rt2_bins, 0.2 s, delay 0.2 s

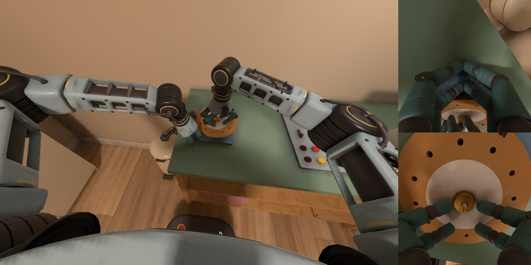R 501 -30 40, 0 0 -100, 36 -93 0, 28, tips 19 -22 109, 19 22 109, -19 22 109, -19 -22 109. L 433 66 25, 20 -21 -96, 72 69 0, 0, tips 18 5 130, 19 -8 130, -19 -7 129, -19 6 129. Base. Camera 127 8 460, 60 6 -80, 11 -99 0

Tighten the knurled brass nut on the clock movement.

0 134 126 128 128 128 210 190 128 128 128 128 128 128 128 128 128 128 128 128 128 128 128 128 128 128 255 128 128 128 128 128 128 128 128 128 128 128 128 128 128 128
